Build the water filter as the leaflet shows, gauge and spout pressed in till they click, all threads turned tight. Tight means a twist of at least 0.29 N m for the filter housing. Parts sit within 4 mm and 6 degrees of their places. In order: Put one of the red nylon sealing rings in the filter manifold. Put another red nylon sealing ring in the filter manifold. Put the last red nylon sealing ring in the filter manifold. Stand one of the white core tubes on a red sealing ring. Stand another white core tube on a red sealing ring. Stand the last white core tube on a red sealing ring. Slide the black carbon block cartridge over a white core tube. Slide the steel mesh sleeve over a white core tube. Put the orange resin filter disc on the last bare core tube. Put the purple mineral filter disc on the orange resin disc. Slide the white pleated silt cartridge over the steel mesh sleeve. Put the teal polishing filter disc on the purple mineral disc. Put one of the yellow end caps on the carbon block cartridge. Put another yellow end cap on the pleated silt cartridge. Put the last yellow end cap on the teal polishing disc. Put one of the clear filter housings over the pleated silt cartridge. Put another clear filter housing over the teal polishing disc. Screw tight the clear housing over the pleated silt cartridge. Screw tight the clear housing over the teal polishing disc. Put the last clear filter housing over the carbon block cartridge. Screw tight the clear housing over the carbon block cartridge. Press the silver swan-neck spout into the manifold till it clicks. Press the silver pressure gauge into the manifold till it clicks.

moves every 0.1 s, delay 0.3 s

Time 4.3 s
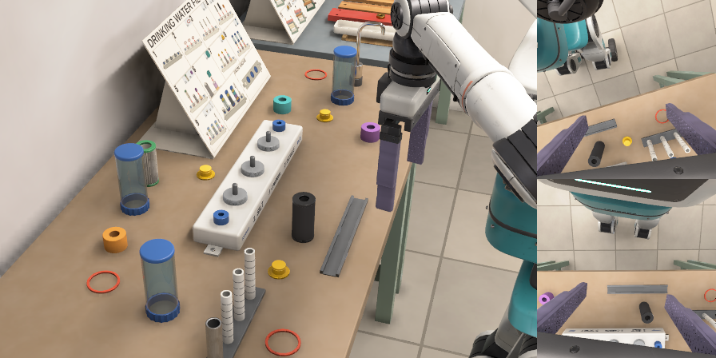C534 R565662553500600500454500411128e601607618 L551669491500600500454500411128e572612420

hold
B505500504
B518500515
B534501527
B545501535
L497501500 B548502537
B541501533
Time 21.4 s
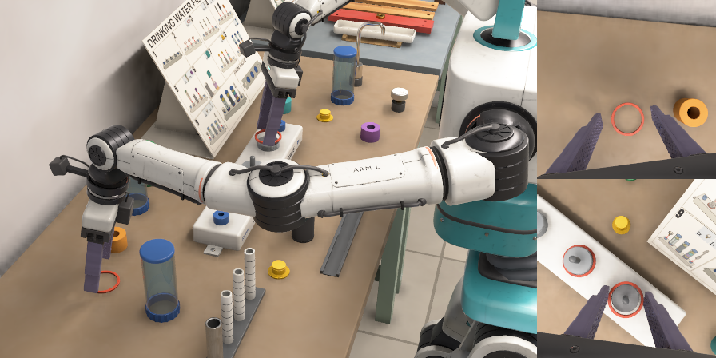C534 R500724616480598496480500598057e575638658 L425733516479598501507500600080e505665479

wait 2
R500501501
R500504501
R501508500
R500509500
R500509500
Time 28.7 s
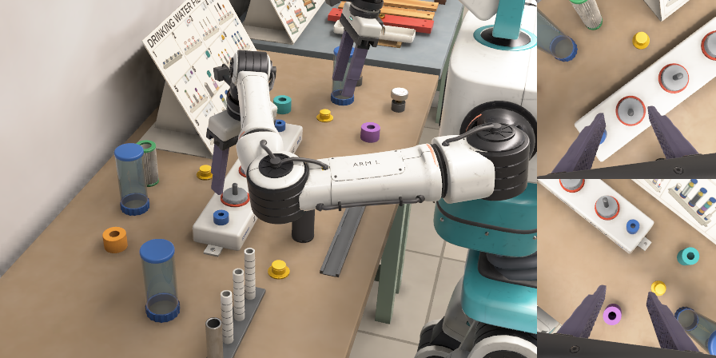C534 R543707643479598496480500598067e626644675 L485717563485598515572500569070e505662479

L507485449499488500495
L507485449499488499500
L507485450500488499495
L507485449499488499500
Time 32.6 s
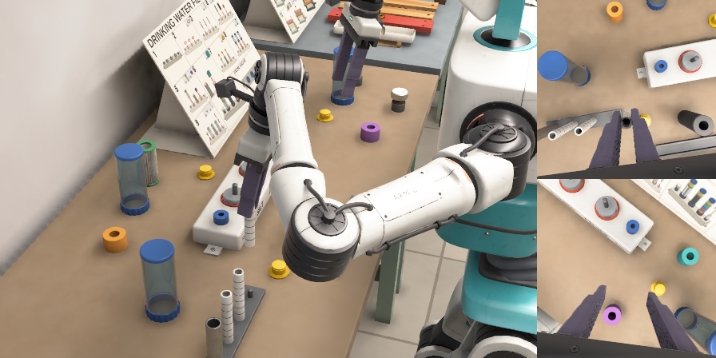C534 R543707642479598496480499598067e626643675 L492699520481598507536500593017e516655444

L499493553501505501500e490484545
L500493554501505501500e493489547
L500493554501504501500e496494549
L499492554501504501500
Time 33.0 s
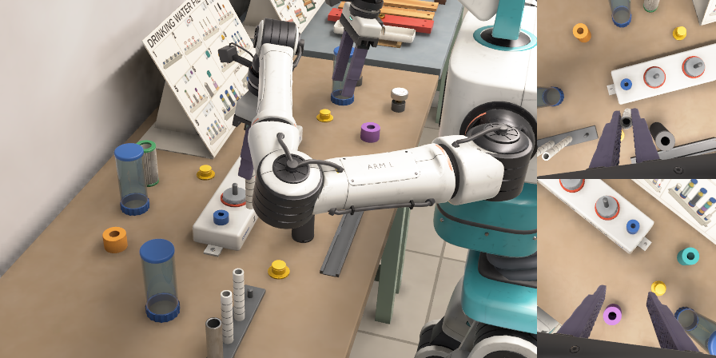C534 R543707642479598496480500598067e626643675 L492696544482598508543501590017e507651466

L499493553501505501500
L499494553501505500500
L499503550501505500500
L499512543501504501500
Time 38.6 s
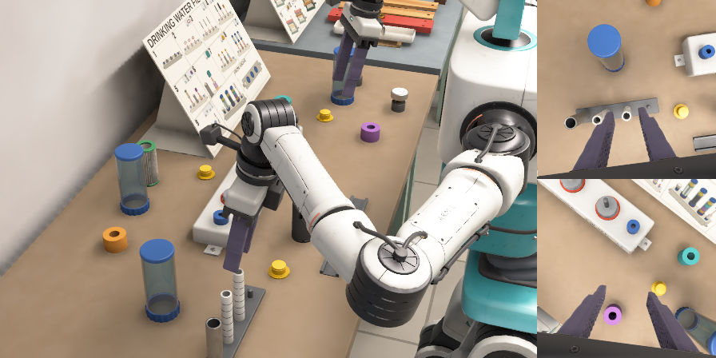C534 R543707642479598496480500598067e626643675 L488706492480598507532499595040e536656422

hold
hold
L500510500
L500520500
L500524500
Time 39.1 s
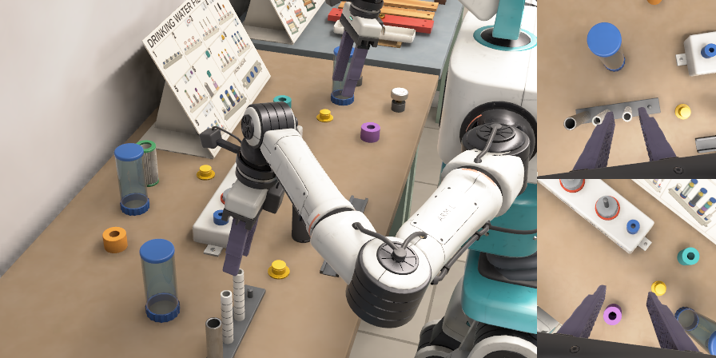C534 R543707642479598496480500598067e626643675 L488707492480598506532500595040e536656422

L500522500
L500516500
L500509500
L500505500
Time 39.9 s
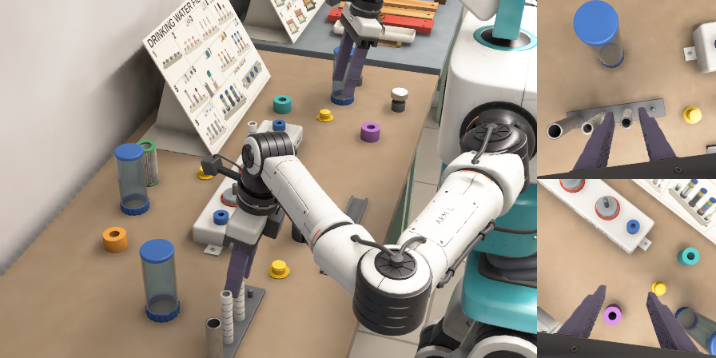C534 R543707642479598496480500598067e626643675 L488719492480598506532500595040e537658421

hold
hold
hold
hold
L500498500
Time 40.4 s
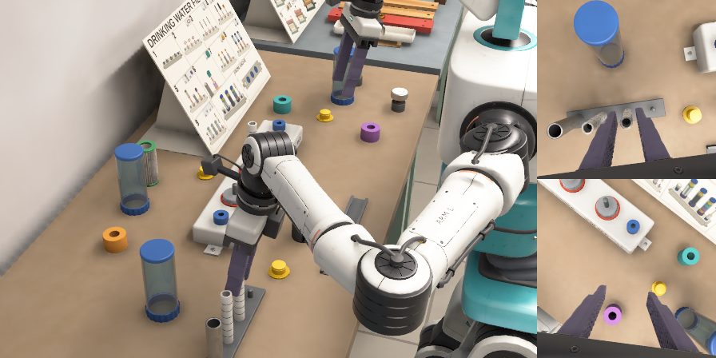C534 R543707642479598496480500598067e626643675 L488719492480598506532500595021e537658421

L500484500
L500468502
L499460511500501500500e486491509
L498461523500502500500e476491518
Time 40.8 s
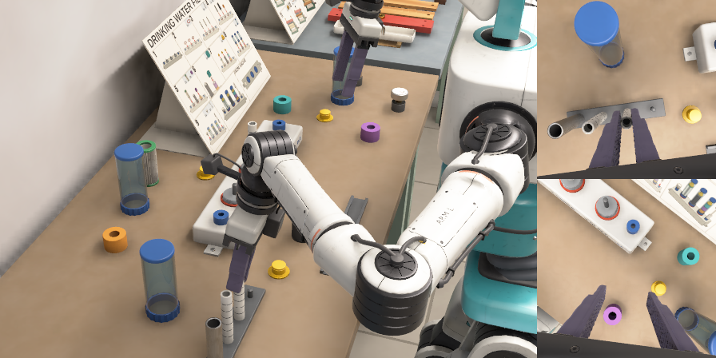C534 R543707642479598496480500598067e626643675 L488718491481598506532500595017e537658421

L498472538500504500500e467494529
Re501499500 L497485548500505500500e464495537
L497491553500505500500e465494541
L497492554500505500500
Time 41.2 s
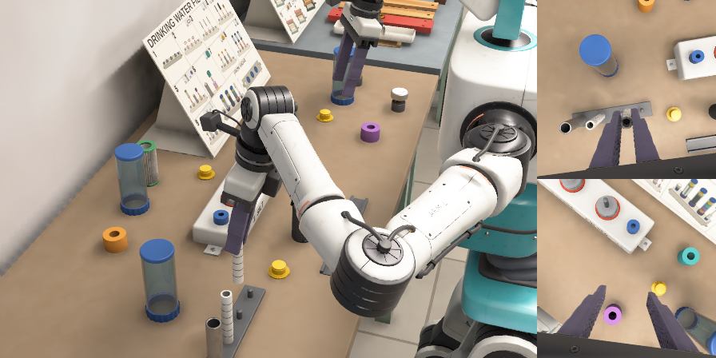C534 R544707642479598496480500598067e626643675 L488701499480598507534500594017e531655426

L497492553500506500500
L497492553501506501500
L497491553501505501500
L497491553501505501500
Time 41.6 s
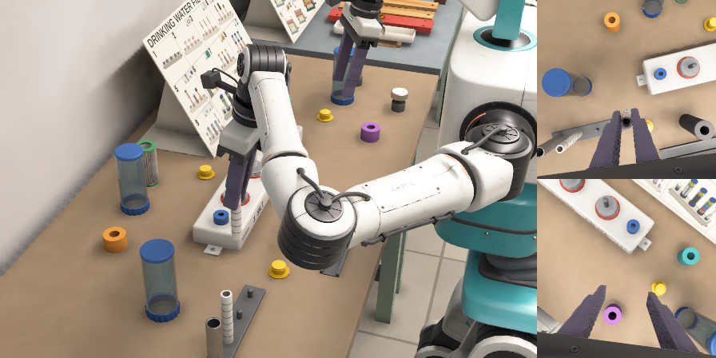C534 R543707642479598496480500598067e626643675 L487697522482598508541501591017e516653444

L496492553501506500500
L496494553501506500500
L497502550501505501500
L498511543501504501500
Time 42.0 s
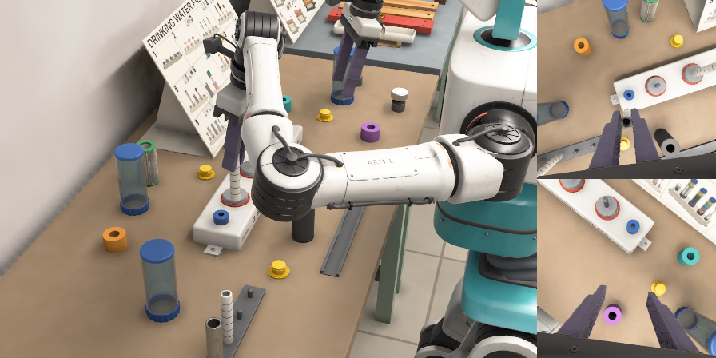C534 R543707642479598496480500598067e626643675 L485693546482598510549500587017e507650465

L498520527501503501500
L499523510
L500515501
hold
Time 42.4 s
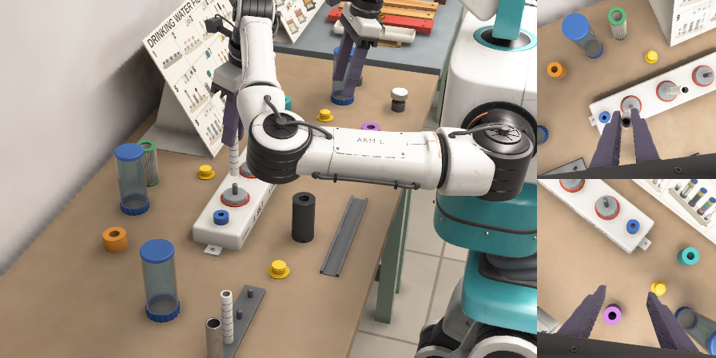C534 R544707642479598496480500598067e626643675 L484695566483598511555500584017e505649485

hold
L500500500
hold
L500501500
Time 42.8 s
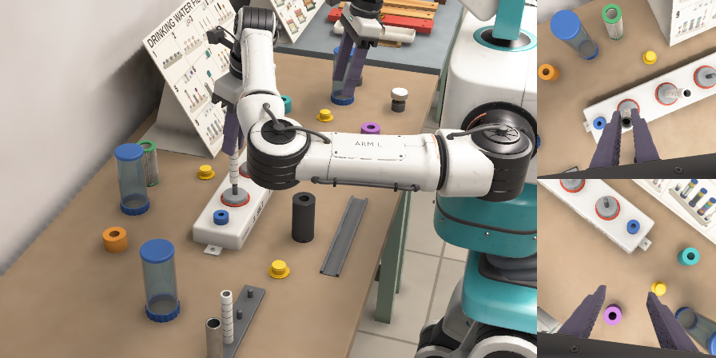C534 R543707642479598496480500598067e626643675 L484700567482598512555500583017e504652486

L500502501
L501505501
L501507500
L500511499
L500514500
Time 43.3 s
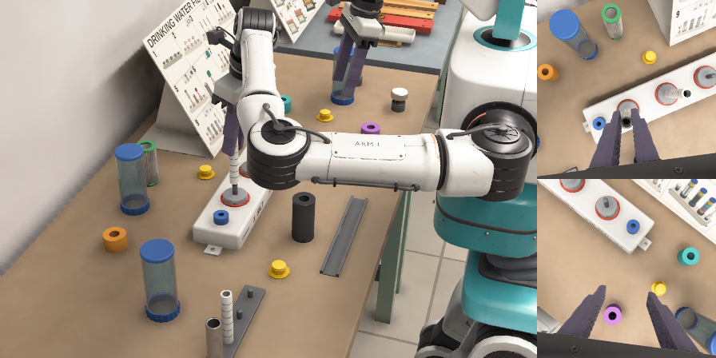C534 R543707642479598496480500598067e626643675 L484701567482598512555500583017e504652486

L500513500
L500509500
hold
L500501500
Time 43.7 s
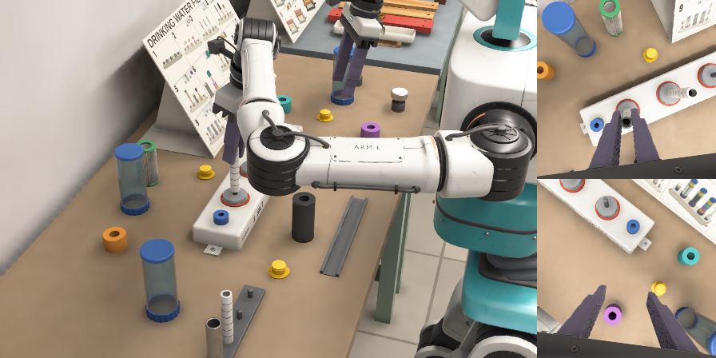C534 R543707642479598496480500598067e626643675 L484706567483598512555500583017e504654486

hold
hold
L500501500500500500513
hold
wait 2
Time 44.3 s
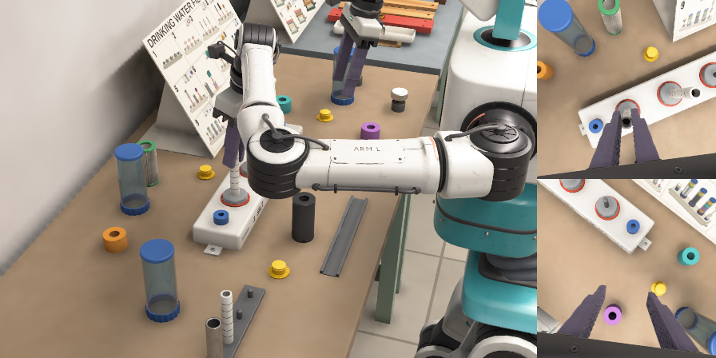C534 R543707642479598496480500598067e626643675 L484708567483598512555500583017e504655486

L500491500
L500475500
L500463495
L500458485500499500500
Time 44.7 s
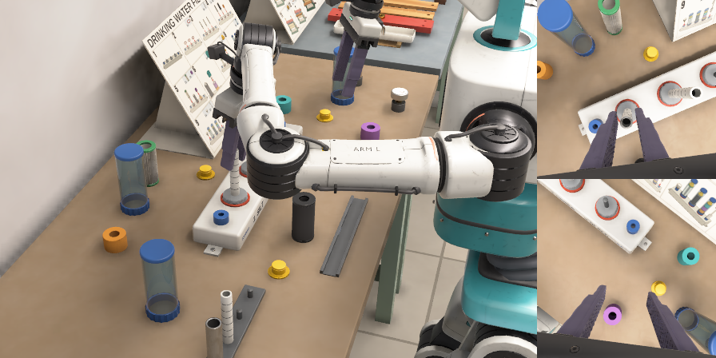C534 R543707642479598496480500598067e626643675 L485708567483598512555500583030e504656486

L499468471500498501503
L499486457501496502500
L499500449501495503500
L499505446501495503500
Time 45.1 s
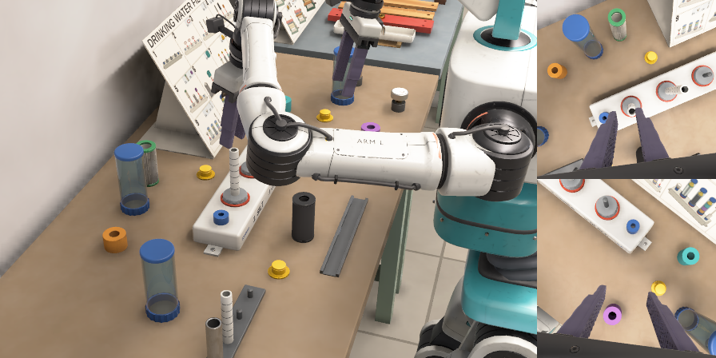C534 R543707642479598496480500598067e626643675 L484692563482598512554500584030e505649484

L500506446500495502500
L500505446500495502500
L500505447501495502503
L500505447501496502500e528503451
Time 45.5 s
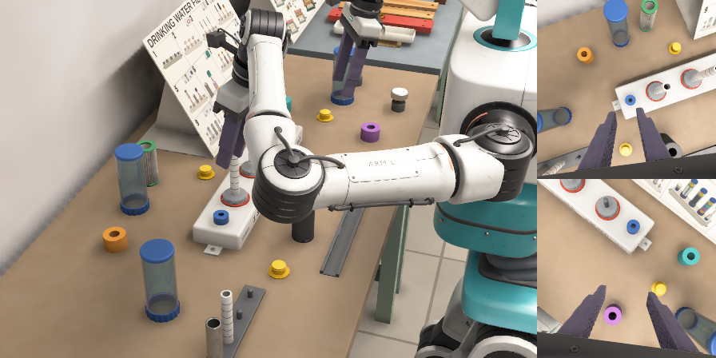C534 R543707642479598496480500598067e626643675 L484691540476596512548501588033e507650464

L500505446501496502500
L499505446501495502500
L499505447501495502503
L499504447501495502500
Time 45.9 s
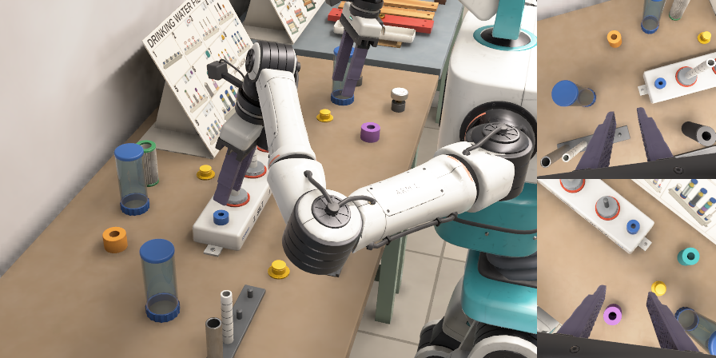C534 R543707642479598496480500598067e626643675 L484693516472595513542501591036e518652441

L500507448501495502500
L500513450501496503500
L500520462501497502500
L500526479500498501500
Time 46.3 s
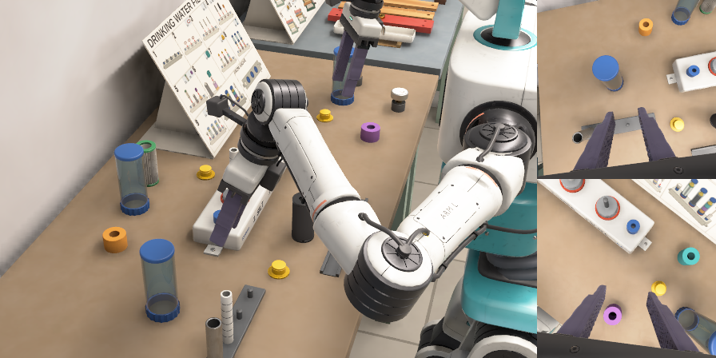C534 R543707642479598496480500598067e626642675 L483695493467594512535500594039e536654422

L500523492
L500511498
hold
hold
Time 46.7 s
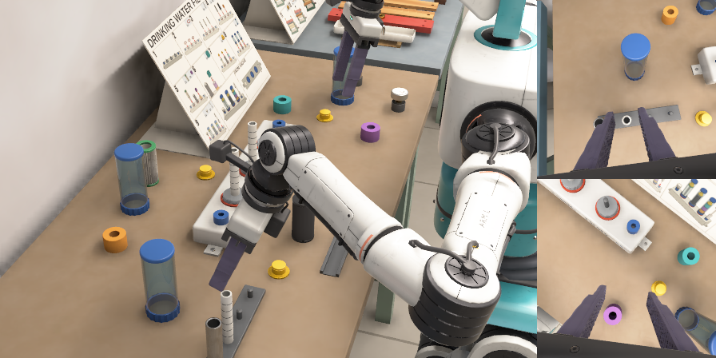C534 R544707642479598496480500598067e626642675 L483705479464593512532500595039e553653413

L499510500
L499520500
L500524499
L500522500
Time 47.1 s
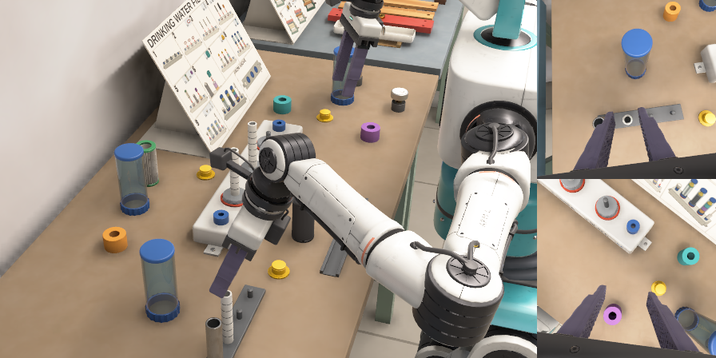C534 R543707642479598496480500598067e626642675 L483707479464593512532500595039e554653412

L500516500
L500510500
L500504500
hold
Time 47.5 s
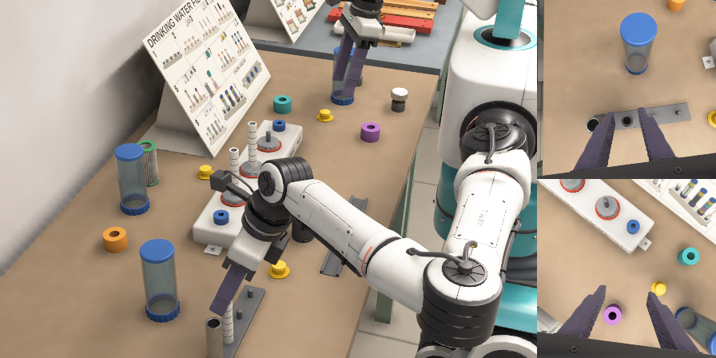C534 R543707642479598496480500598067e626642675 L483717479465593512532500595039e554654412

hold
L500500500500500500461
hold
hold
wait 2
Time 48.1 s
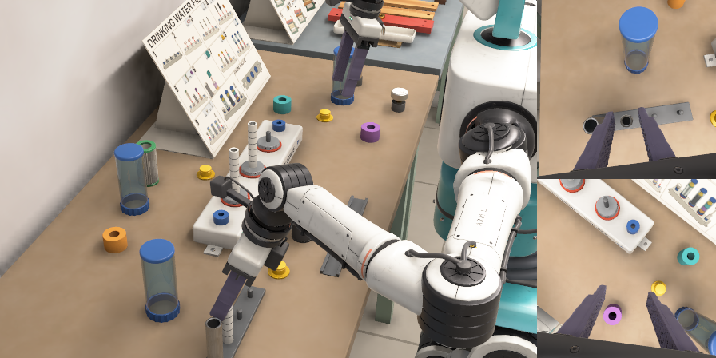C534 R543707642479598496480500598067e626642675 L483718479464593512532500595039e554654412

hold
L500497500
L500484500
L500469501
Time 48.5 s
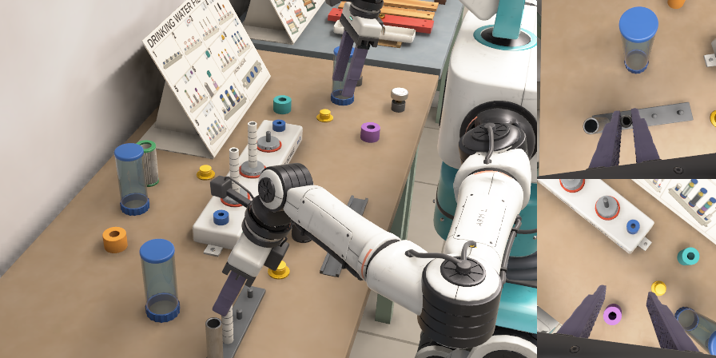C534 R543707642479598496480500598067e626642675 L483718479464593512532500595017e554654412

L502458506
L504454513500501499500
L509463526500504499500
L513475539500508500500
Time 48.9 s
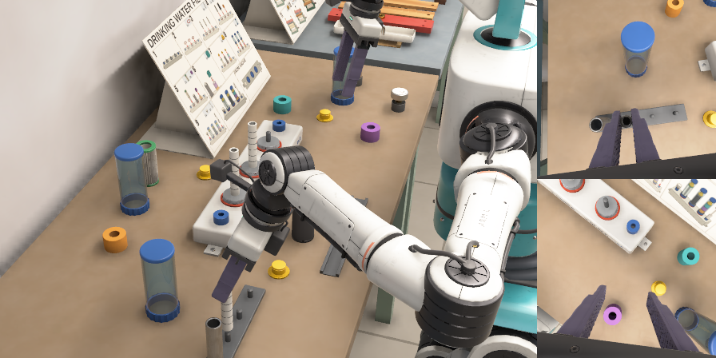C534 R543707642479598496480500598067e626642675 L483709479464593512532500595017e554653412

Re501500500 L515487548500509500500e465499520
L516495551500509500500e463497525
L515498551500509500500e463497528
L514498552500509500500
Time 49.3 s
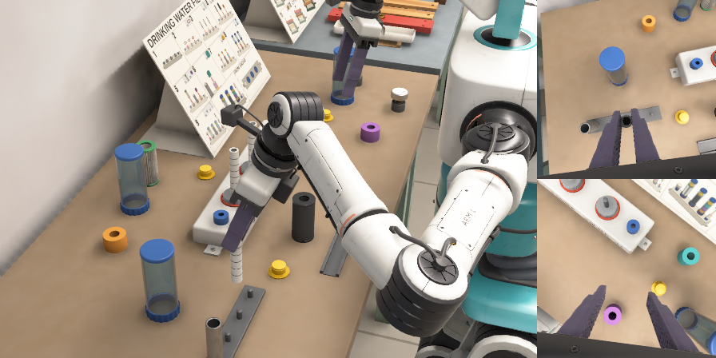C534 R543707642479598496480500598067e626642675 L488694492465593515539500592017e544654417

L513498552500509500500
L512498553501508500500
L511498553501508500500
L510498553501509500500
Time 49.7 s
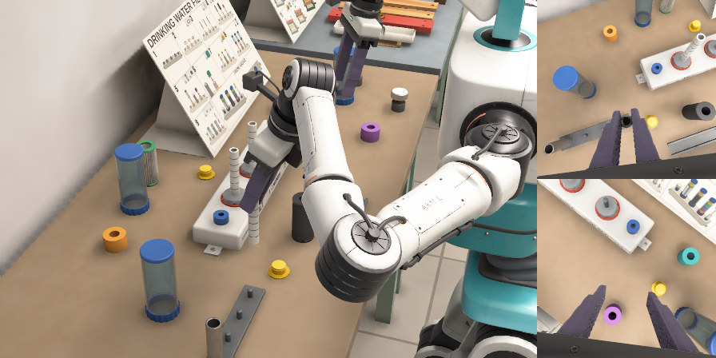C534 R543707642479598496480500598067e626642675 L494693515467593518551501586017e527653429

L508498553501509500500
L507498553501509500500e481494546
L506498553501509500500e485494546
L505497553501509500500e489494547
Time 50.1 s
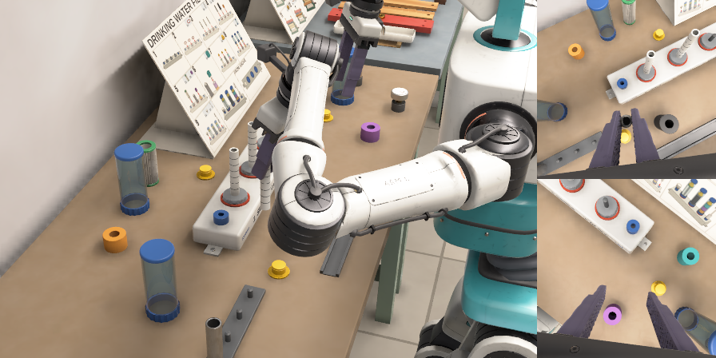C534 R543707642479598496480500598067e626642675 L499692539471593523562500579017e513652449

L504497553501509500500
L503498553501509501500
L501498553501508501500
L500497554501508500500
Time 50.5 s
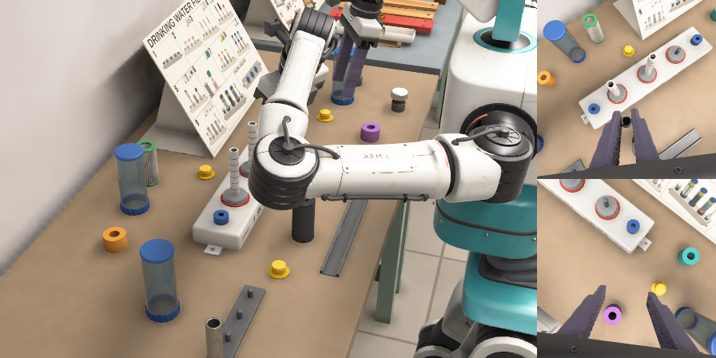C534 R544708642480598496480500598067e626643675 L502691562474593526572500570017e506649471

L499497554501509500500
L498498553501509501500
L497498553501509501500
L496499552501508501500
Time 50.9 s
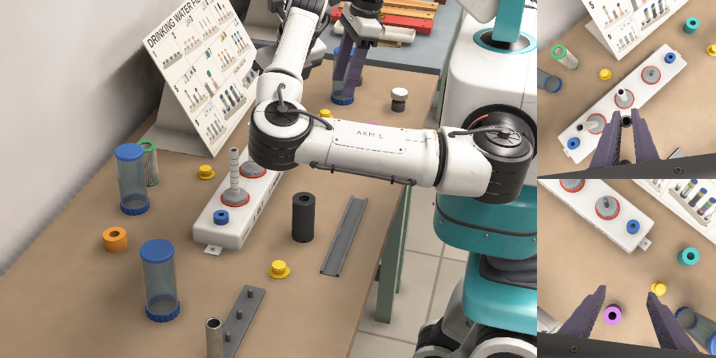C534 R543707642479598496480500598067e626643675 L503691586478593529580500560017e505647492

L495507547502507501500
L495516540502507501500
L496523524
L498523509501501500500
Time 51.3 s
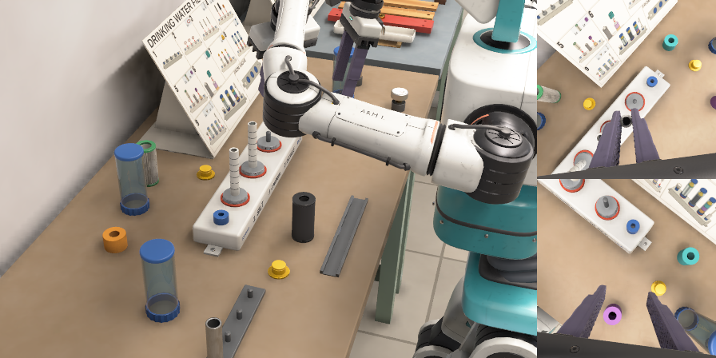C534 R543707642479598496480500598067e626643675 L502691609482593531587500549017e510646513

L499514501
L499505499
hold
hold
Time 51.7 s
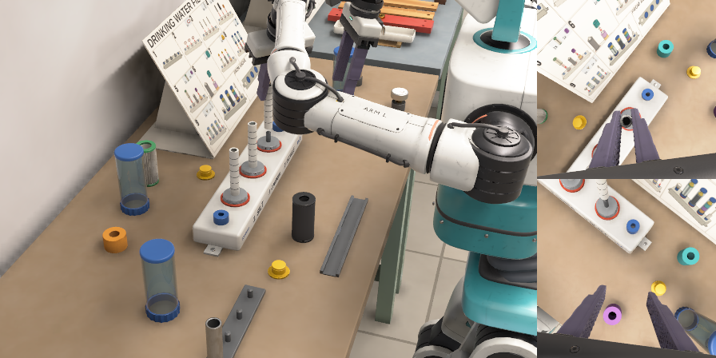C534 R543707642479598496480500598067e626643675 L501700618483593533589500545017e514650521

L500501500
L500502500
L500504500
L500507500
L500511500
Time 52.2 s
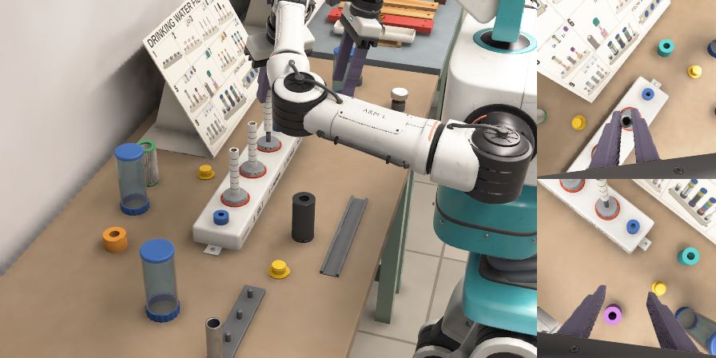C534 R543707642479598496480500598067e626643675 L501700618483593534589500545017e514651521

L500514500
L500513500
L500509500
L500505500
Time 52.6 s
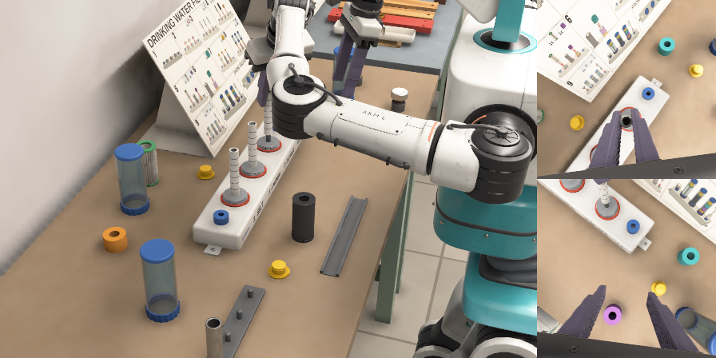C534 R544707642479598496480500598067e626643675 L501703618483593533589500545017e513653521

hold
hold
L500500500500500500513
hold
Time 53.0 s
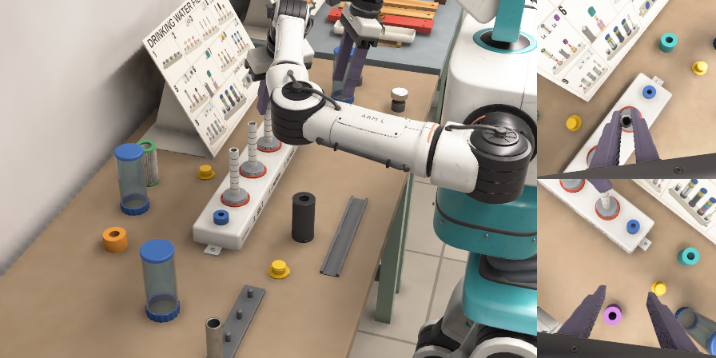C534 R543707642479598496480500598067e626643675 L501707618483593534589500545017e513655521

hold
hold
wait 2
L500492500
L500477500
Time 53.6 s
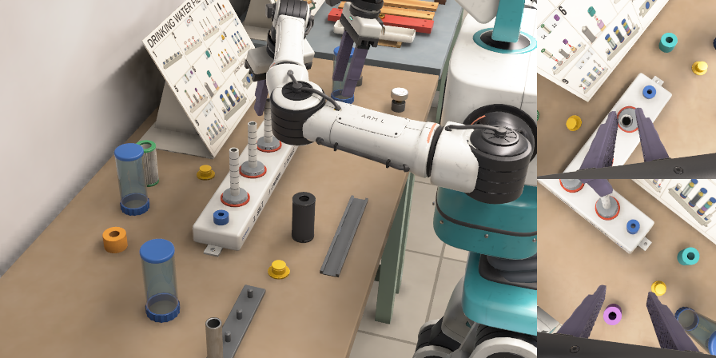C534 R543707642479598496480500598067e626643675 L501707618483593534589500545030e513655521

L499464495
L499458487
L497467475499497499503
L494485463498492498500
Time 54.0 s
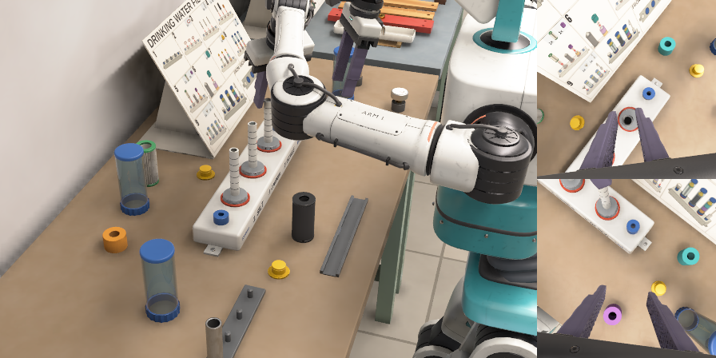C534 R543707642479598496480500598067e626643675 L501701617483593534589500545030e513652521

R498500492 L493499454498489497500
R494499479 L493503449498489496500
R490498465 L493505447498490496500
R488497456 L493505447498490497500
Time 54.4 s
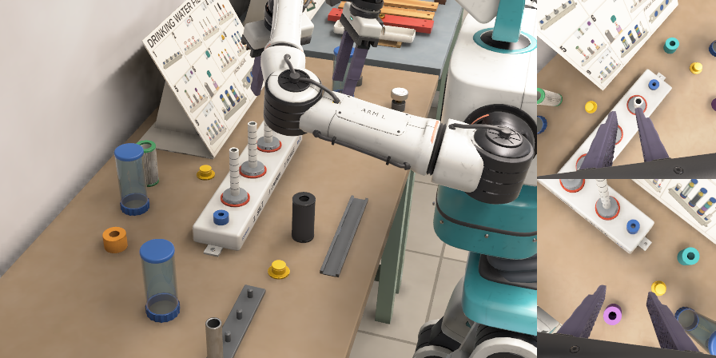C534 R543707642479598496480500598067e626643675 L499690605482593531586499552033e511646513

R487497452e460476490 L493505447498489497503
R487497451e458475486 L493505447498489497500
R487497452e457478482 L493505446498490497500
R487497451e457481479 L493505446498490497500
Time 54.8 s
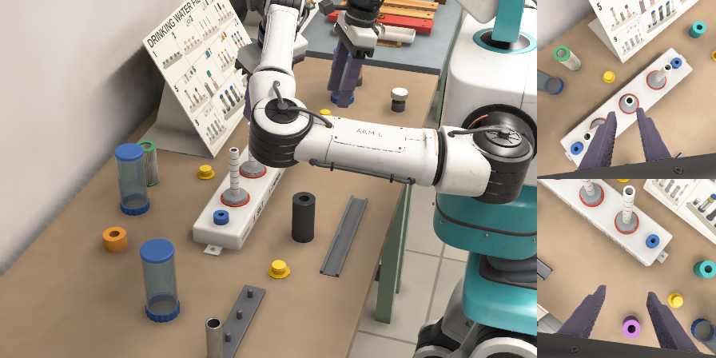C534 R539706626480598496480499598067e615637674 L496691582482595527576497565036e505647494

R486497451e457483475 L492505447498490498500
R486497452e459484472 L492505447498490498500
R487497452e461486469 L493504448498489498504
R487498452e463488467 L493504448498489498500
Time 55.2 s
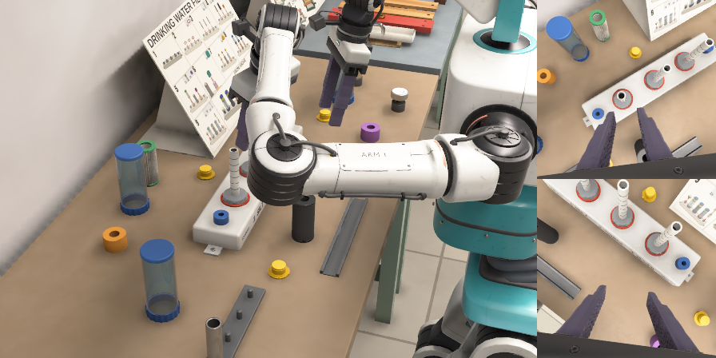C534 R533705604480598497480499598067e596627666 L492693558481596522565495576036e505650474

R487498451e465490464 L493504447498490498505
R487497451e468492462 L493504447498490498500
R487497452e471494461 L493504448498490498500
R486497452e474496460 L493504448498489499500
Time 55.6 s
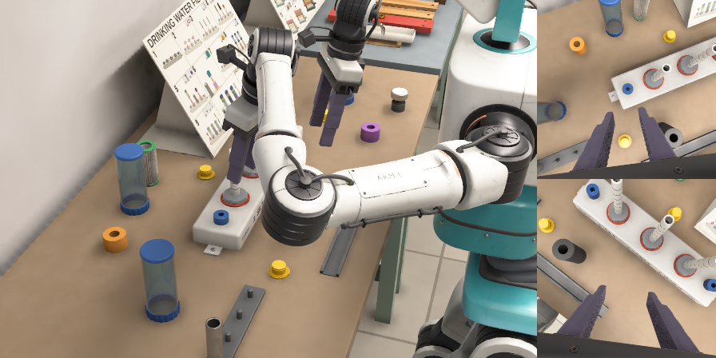C534 R527704583480598497480499598067e578620651 L489695535480597517552496585041e510652455

R487501453e476500459 L493504448498489499500
R488507454e478504460 L493504447498490499503
R490515465e482508468 L493504447498490499504
R494523482e488510482 L493504448498489499500
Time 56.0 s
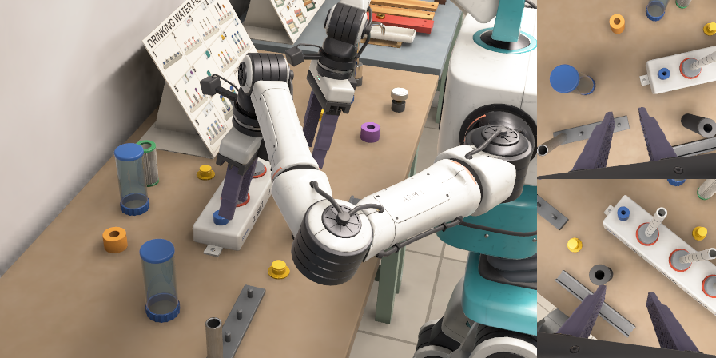C534 R521703562480598497480499598067e564617633 L486697512480597512537496593041e520653437

R498521494 L493504448498489499500
L493503448498490500500
R500502500 L493506451499490500500
L494512457499490500503
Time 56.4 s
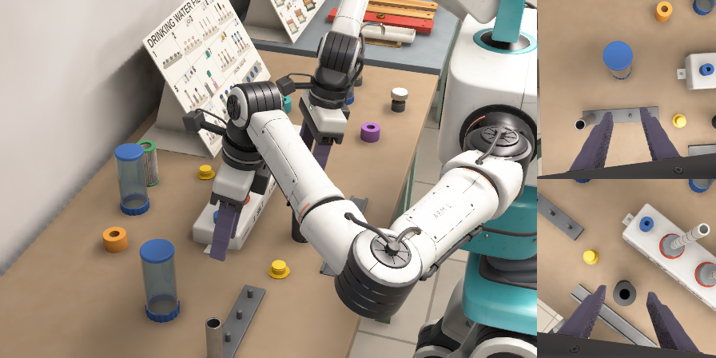C534 R518711549480598497480499598067e556621619 L483698488480598507522498598045e533654424

L495520469498493500500
L497526483
L499522493
L500510498
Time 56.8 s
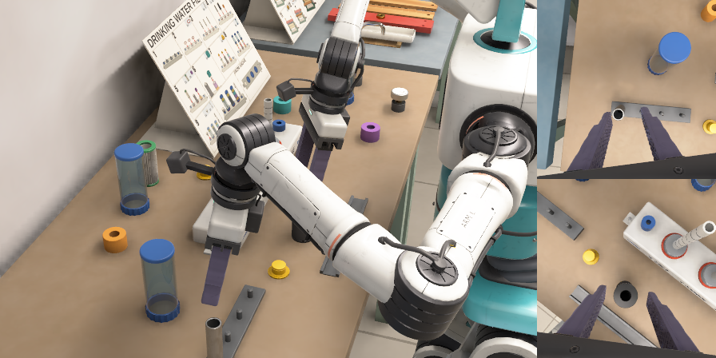C534 R517712549479598496480500598067e555622619 L480703468480598502507499600048e545655416

hold
hold
R500510500
R500521500
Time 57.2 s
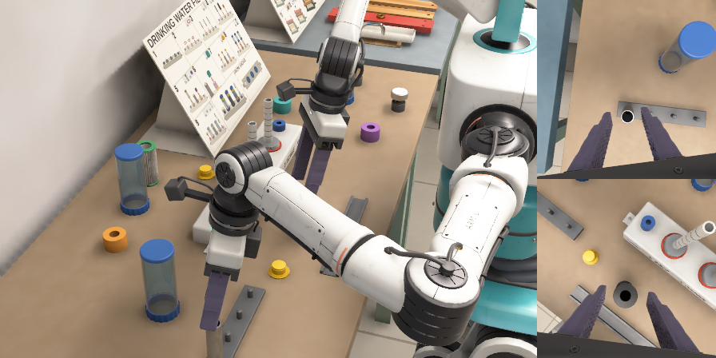C534 R517712549479598496480500598067e555622619 L479710465480598501506500600048e548655415

R500525500
R500524500
R500518500
R500510500
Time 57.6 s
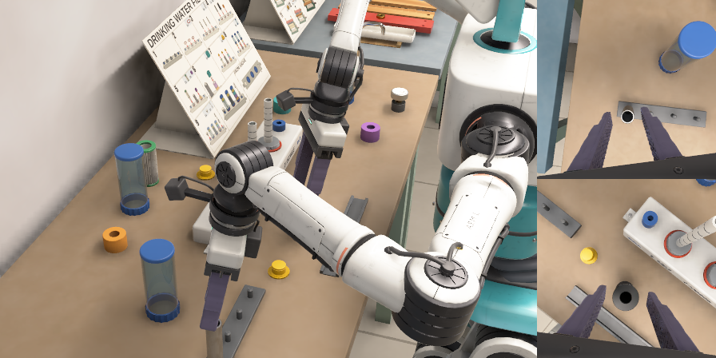C534 R517718549480598496480500598067e554624618 L479710465479598501506500600048e548655415

R500504500
hold
hold
R500500500500500500460
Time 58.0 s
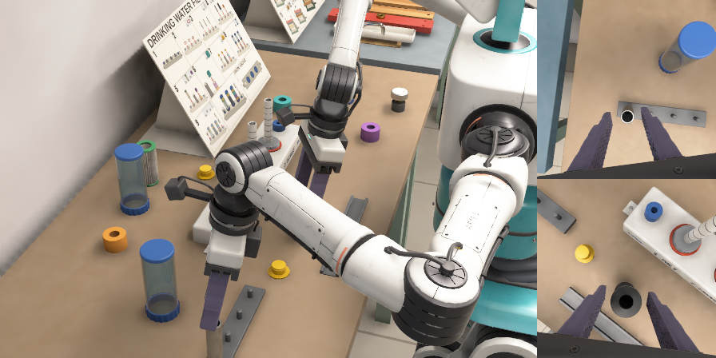C534 R518724549480598496480500598067e552627617 L479710465479598501506500600048e548655415

R500500500500500500460
R500500500500500500460
R500500500500500500460
R500500500500500500490
R500500500500500500490
R500497500500500500490
